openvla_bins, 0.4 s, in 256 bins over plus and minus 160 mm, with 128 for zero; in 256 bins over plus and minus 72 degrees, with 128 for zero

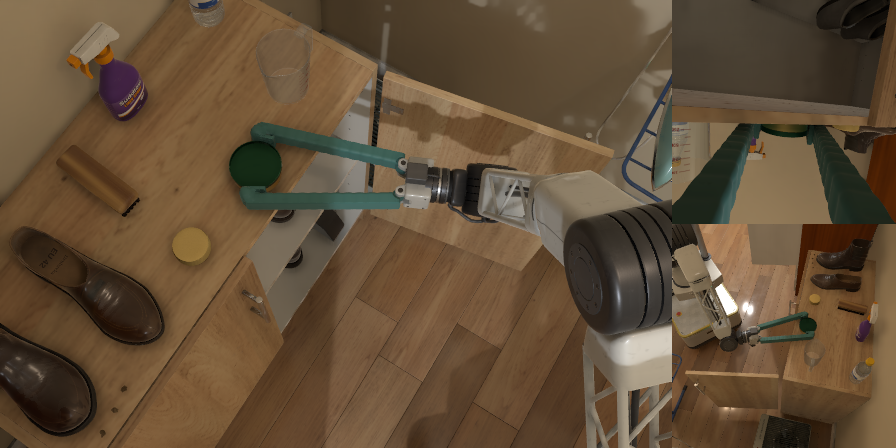R -138 -104 1316, -99 -11 6, -12 93 -34, 94. Camera 2045, -1 -34 -94

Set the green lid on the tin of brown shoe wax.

128 124 116 127 128 128 112
